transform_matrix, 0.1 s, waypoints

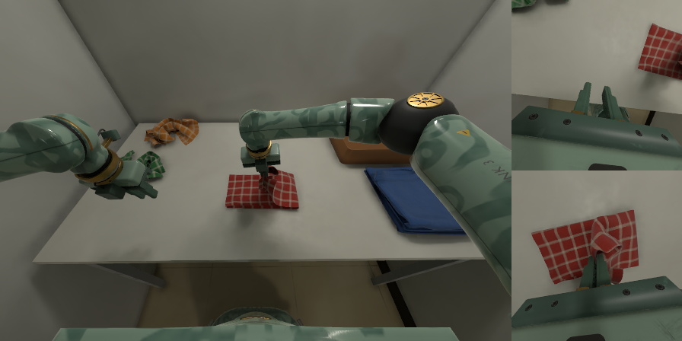R 529 -29 111, 15 -14 -98, -1 -99 14, 3. L 397 281 183, 20 -9 -98, -2 -100 8, 22. Base. Head 0 49. Camera 151 0 554, 66 0 -75, 0 -100 0
right matrix: 0.989 -0.007 0.149 0.529 0.014 -0.989 -0.144 -0.029 0.148 0.145 -0.978 0.111; gripper: 0.003
left matrix: 0.979 -0.015 0.203 0.397 0.002 -0.996 -0.086 0.281 0.203 0.084 -0.975 0.183; gripper: 0.022
base: 0.000 0.000 0.000
head: -0.001 0.850

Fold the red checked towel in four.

right matrix: 0.991 0.006 0.136 0.527 0.020 -0.994 -0.103 0.018 0.135 0.105 -0.985 0.072; gripper: 0.002
left matrix: 0.979 -0.007 0.204 0.398 0.011 -0.996 -0.088 0.281 0.204 0.088 -0.975 0.182
base: -0.001 0.000 -0.001
head: 0.003 0.851
